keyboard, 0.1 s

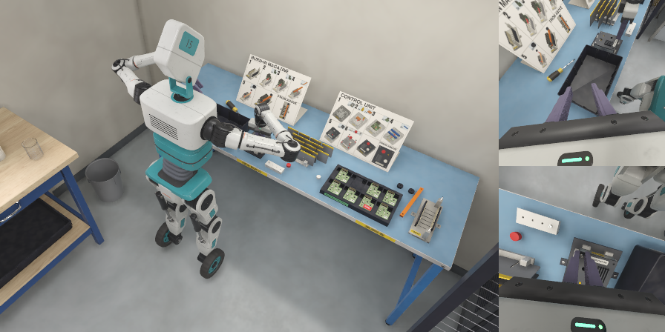R 111 1446 1457, 0 100 0, -90 0 43, 13. L -223 1254 1695, 58 82 0, 0 0 -100, 48. Base. Camera 1505, 3 74 67, 100 -4 0

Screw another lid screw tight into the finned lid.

R> q10
